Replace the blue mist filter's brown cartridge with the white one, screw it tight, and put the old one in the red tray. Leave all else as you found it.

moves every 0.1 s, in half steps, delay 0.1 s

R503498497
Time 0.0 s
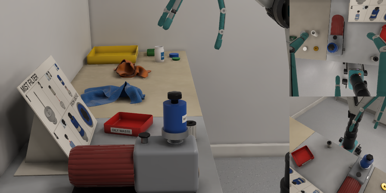C517 R519543521461591490542528586175t500404700i583548700m417548700e543478617

R500502496499506498500t500506500i495497500m505497500
R499508494496512495500t500512500i490494500m510494500
R498514490492522492500t500512500i490494500m510494500
R496516486490532491500t500511500i491495500m509495500
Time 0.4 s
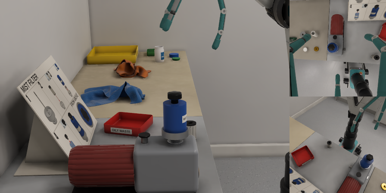C517 R519544521462592490547528584160t500414700i575543700m425543700e543478617

R496518486487538490500t500511500i490495500m510495500
R498518486486540488500t500511500i491495500m509495500
R496518486486540488500t500511500i491495500m509495500
R494516487488542488500t500511500i491494500m509494500
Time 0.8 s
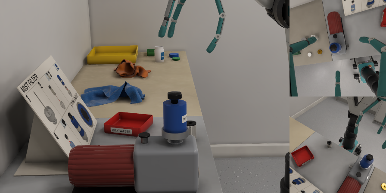C517 R519548519466594491566531569133t500428700i563537700m437537700e542480614

R496516486488542488500t500511500i491494500m509494500
R497514488488542488500t500511500i490494500m510494500
R498516490489540489500t500511500i490495500m510495500
R496514491489542489500t500511500i490495500m510495500
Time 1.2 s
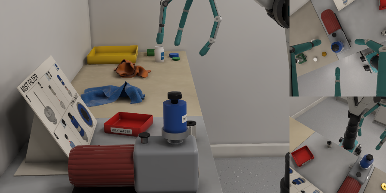C517 R518551517471595492583529547104t500443700i551529700m449529700e541482612

R497514488491542489500t500512500i490494500m510494500
R497512488491542489500t500512500i490494500m510494500
R497514488492542491500t500505500i491495500m509495500
R498514490492542491500t500504500i496497500m504497500
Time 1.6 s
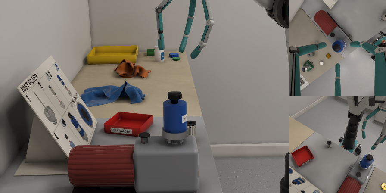C517 R517554516476597494594525522074t500458700i538522700m462522700e540483609

R498514490493542490500t500505499i495497499m505497499
R498512490493542490500t500516497i483490496m517490496
R498514490493542490500t500499500i499500500m501500500
R497514488493542490500t500495501
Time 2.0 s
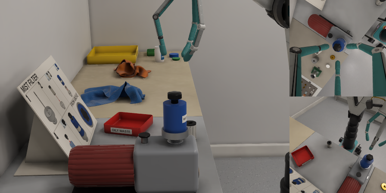C517 R517557514481598495598519496047t500469698i526515698m474515698e540485607

R498514490495544489500
R496514491495544489500
R496514491496544491500
R498514490496542491500
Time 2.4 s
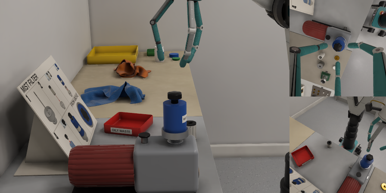C517 R516559513486599496594512469065t500461700i534520700m466520700e539487604

R498514490496542491500
R498514490498544490500e499510483
R496516491499544492500e501508482
R498516490499544492500e500510480
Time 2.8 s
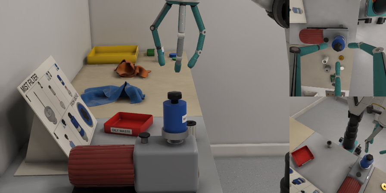C517 R515562512491600498583506445065t500461700i534520700m466520700e539488602

R497518488499542492500e497514482
R495518489499544492500
R495520489501542491500
R498520490501540493500
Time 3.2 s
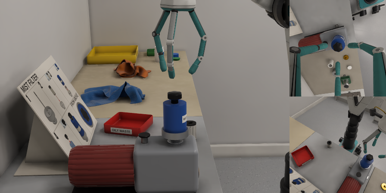C517 R515566510496600499566502425065t500461700i534520700m466520700e539490598

R499520492501536493500
R499516494500528496500
R501510497501518497500
hold
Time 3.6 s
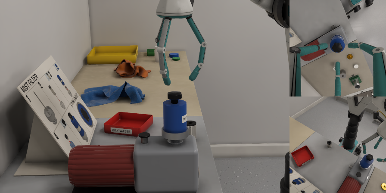C517 R514569509500600500549500413065t500461700i534520700m466520700e538492595

hold
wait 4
R504496498
hold
hold
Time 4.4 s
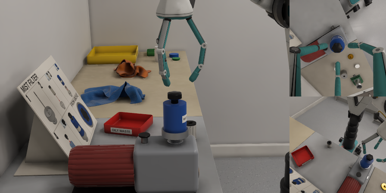C517 R514569509500600500547500412065t500461700i534520700m466520700e538493595

R504498498
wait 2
R500518500t500503500i497498500m503498500
R496536500497500499500t500505500i496497500m504497500
R496550500t500505500i496497500m504497500
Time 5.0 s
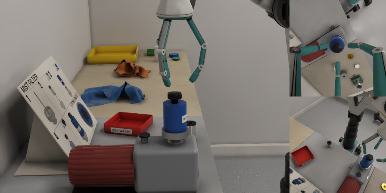C517 R514571509500600500547500412062t500463700i532519700m468519700e538493595

R497548499t500505500i496497500m504497500
R502540499t500505500i495498500m505498500
R504530498t500505500i495498500m505498500
R504518498t500505500i495498500m505498500
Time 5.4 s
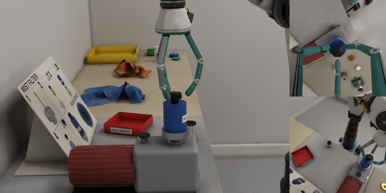C517 R514579508501600499547499412049t500470700i527516700m473515700e536497595

Rt500505500i496497500m504497500
R502500499t500505500i496497500m504497500
Rt500505500i496497500m504497500
Rt500501500i496498500m504498500
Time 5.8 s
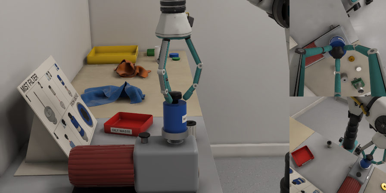C517 R514581508501600499547499412036t500475700i521512700m479512700e535498595

Ri495498500m505498500
Rt500506498i493496498m507496498
R502498499501498502500t500520494i479487492m521488492
R502498499501488502500t500531488i465479483m535480483
R502498499500476500500t500534486i460476479m539477479
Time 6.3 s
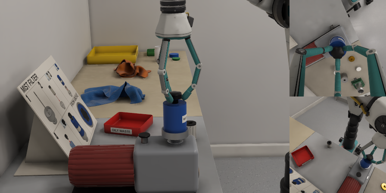C517 R514581508500600499548499412030t500478699i518511699m482511699e535498595

R504496498500460500500t500533487m538476480
R502496499500444500500t500532488i462474480
R504496498500426500500i463473480m538477480
R504496498500412500500t500524492i471478486m530482487
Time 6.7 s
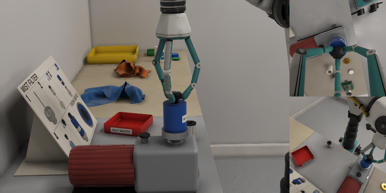C517 R514581508500600499569499428029t500479698i517512699m482510699e535499596

R502496499500396500500t500522493i475479488m527484488
R502494499501386502500
R502494499501378502500
R502494499501376502500
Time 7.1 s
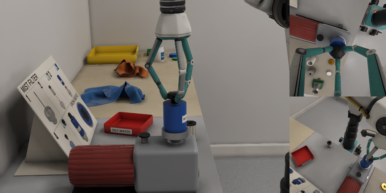C517 R514581508501600500598499483029t500479698i518512699m483511699e533503596

R502494499500374500500t500524492i472478486m529482487
R502492499500374500500t500527490i468475483m533480484
R502492499500374500500t500530489i464473481m536478482
R502492499498374501500t500532488i463472479m538477480
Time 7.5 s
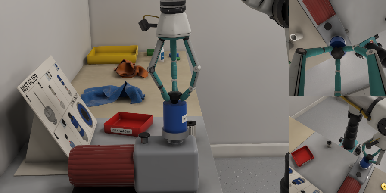C517 R514581509501600501583499556029t500479698i518512699m483511699e531507596

R502492499498376501500
R502492499498376501500e496510500
R501492497500374500500
R501492497501374502500
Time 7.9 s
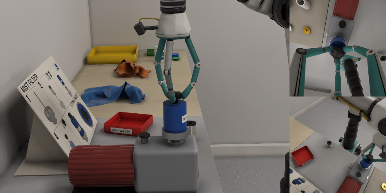C517 R514581509501600500521499598029t500479698i517512699m483511699e530510596

R501492497500374500500
R501492497498374501500i464470479
R501492497498374501500
R503492497498374501500
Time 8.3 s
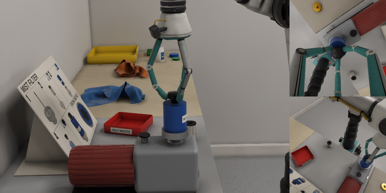C517 R514581509500600501447499585029t500479698i517512699m482510699e529512596

R503492497500376500500
R503492497500376500500
R503492497500374500500
R504492498500374500500
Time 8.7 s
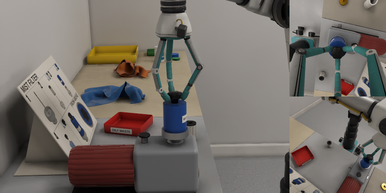C517 R513581509500600500403500525029t500478699i517511699m483510699e528515596

R504492498500374500500i465470479
R504492498500374500500
R506492498500374500500
R504492498500382500500
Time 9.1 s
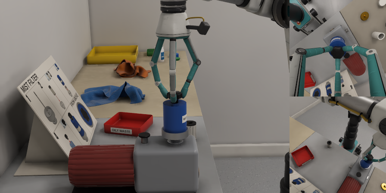C517 R513581509500600500413500451029t500478699i518511699m483510699e527517596

R506492498500416500500
hold
hold
hold
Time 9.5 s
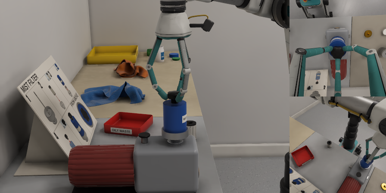C517 R513581509500600500444500417029t500478699i518511699m483510699e527518596

hold
R504492498500504500500t500516495i481484492m519488492
R504492498500508500500t500499500i500500501m500500501
R504492498500516500500i501500500m499500500
R504494500500528500500t500499500i501501500m499501500
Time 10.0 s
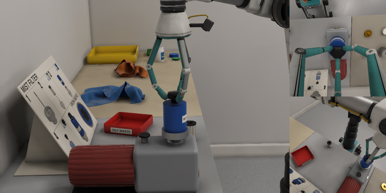C517 R513580508500600500442500418032t500476699i519511700m481511700e527518596

R504496500500562500500t500499500i501501499m499500499
R503500501500598500500t500498500i502501500m499500499e503488501
R502500499500622500500t500497500i503502500m498500499
R502500499500630500500t500499500
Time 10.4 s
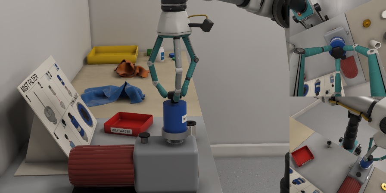C517 R514580508500600500414500449036t500474699i521512699m479512699e527517596

R502500499500632500500
R502500499500632500500i502501500m498501500
R502500499500632500500t500499500m498501501
R502500499500632500500
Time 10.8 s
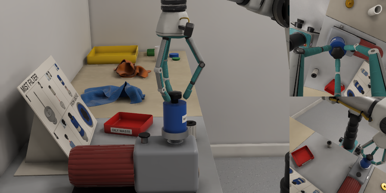C517 R514580508500600500403500526040t500474699i523514700m477513699e528515596

R502498499500632500500
R502498499500632500500
R503500501500632500500t500499501e506484498
R504500500500634500500
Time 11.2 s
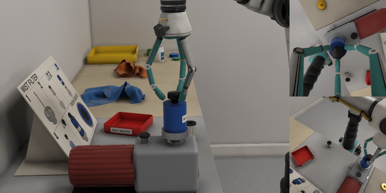C517 R514580508500600500452500588043t500472699i524514700m476514700e529513596

R503500501500634500500m499500500
R502496499500632500500
R502498499500632500500
R502498499500632500500
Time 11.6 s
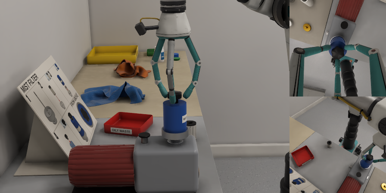C517 R514581509500600500531499595044t500471700i524514700m475514700e530510596

R502498499500632500500
R502498499500632500500
R502498499500632500500e510476498
R504498498500632500500
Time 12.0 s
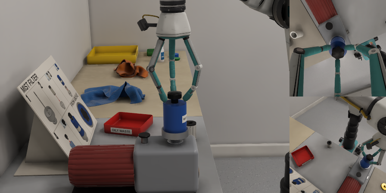C517 R514581509501600500590499543044t500471700i524514700m475514700e531507596

R502498499500634500500
R502498499500634500500
R503498501500632500500
R502498499500632500500
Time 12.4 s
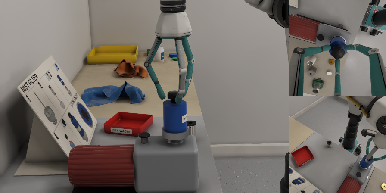C517 R514581508500600500593499464044t500471700i524514700m475514700e533502596

R504498500500632500500
R502498499500632500500
R502498499500632500500
R502498499500626500500
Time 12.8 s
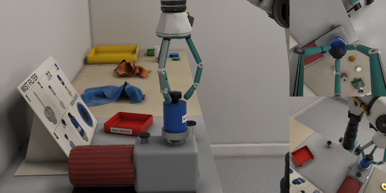C517 R514581509500600500539500408044t500471700i524514700m475514700e535498595

R504498498500588500500
hold
hold
R502498499499502498500
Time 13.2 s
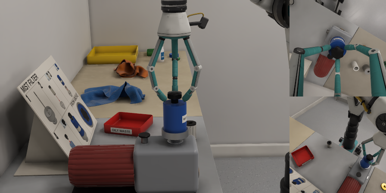C517 R514581508500600500491500400044t500471700i524514700m475514700e537494594

hold
hold
R502498499500498500500t500504500i498498500m503499500
R502498499501494502500t500510500i493495500m508496500
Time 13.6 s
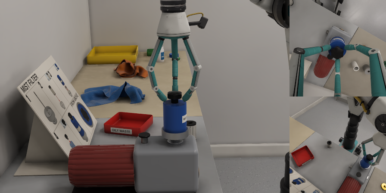C517 R514581508500600500491500400044t500472700i524514700m475514700e537495594

R503498501501484502500t500502499i498499499m502499499
R503498501500470500500t500507497i491495497m509495497
R502500499500438500500t500516494i482489493m519489493
R502498499500404500500t500521493i475485490m526485490
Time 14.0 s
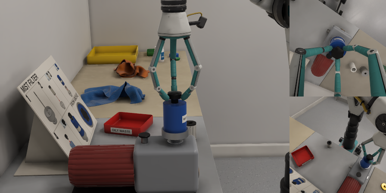C517 R514581509500600500503500400032t500477699i518511698m480511699e537495594

R502496499500378500500t500516496i481488494m520489493
R502496499500370500500t500516495i481488493m521490492
R502496499500368500500
R501496497500368500500t500518494i479486491m523488491e490522502
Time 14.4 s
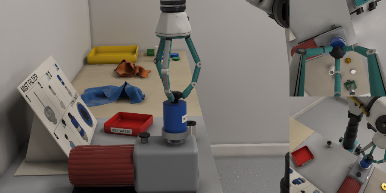C517 R514581509501600500568499427029t500479698i518511698m481510698e534499596

R501494497500368500500t500519494i477485490m525487490
R503494497500366500500t500521493i474483488m528485488
R503494497498366501500t500522493i472482488m529484488
R504494498498368501500i472483488
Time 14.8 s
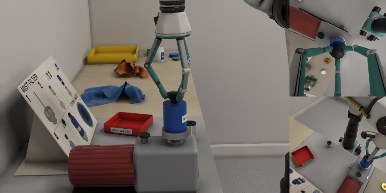C517 R514580509501600500600499499029t500479698i518511698m482511698e532503596

R504494498498368501500
R504494498501368502500
R503494497501366502500
R504494498500366500500
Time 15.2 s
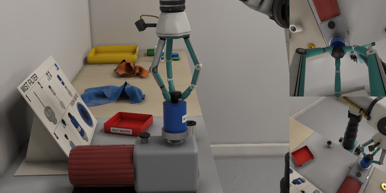C517 R514580509501600500570499571029t500479698i518511698m482511699e530507596

R504494498500368500500
R504494498500368500500
R504494498498368501500
R504494498500366500500
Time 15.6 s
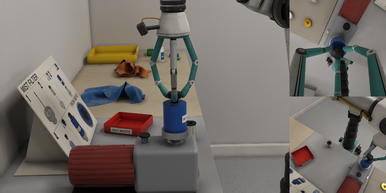C517 R514580509500600501497499600029t500480698i517511698m481511699e529511596

R504494498500366500500t500521493i473481487m530484487
R504494498500368500500
R502494499500368500500e497508499
R503494501500368500500
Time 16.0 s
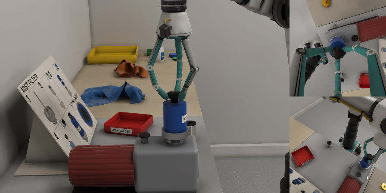C517 R514580508500600501425499566029t500480698i517511698m481511699e528513596

R502494499500366500500
R502494499500368500500
R502494499500368500500
R502494499500368500500
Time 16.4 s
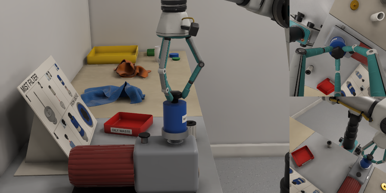C517 R514580508499600500400500492029t500479698i517511698m481510699e528515596

R502494499500366500500
R502494499500374500500
R502494499500412500500
R502494499500456500500
